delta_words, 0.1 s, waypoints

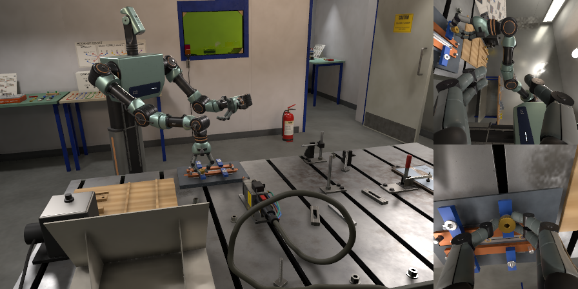R -92 640 1410, -1 100 0, -99 -1 -14, 20, tips 0 -19 145, 12 17 146, -12 19 147. L 0 413 1676, -66 4 -75, -8 -100 2, 64, tips 0 41 146, 12 -40 147, -12 -40 147. Base. Camera 707, -1 34 94, 100 4 0

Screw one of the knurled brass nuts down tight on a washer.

R left 2 up 2 away 2 ccw 2 open 6t500496500i500504500m500503500 L right 0 tipaway 0 close 1t500499500i500500500m500500500 B500500500
